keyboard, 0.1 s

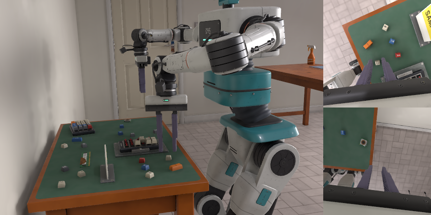R -103 269 1592, 0 100 0, -15 0 99, 33. L 6 357 995, -1 99 -14, -100 0 6, 31. Base. Camera 1181, -1 22 98, 100 4 0

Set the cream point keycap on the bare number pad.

L> f7 q1 x5
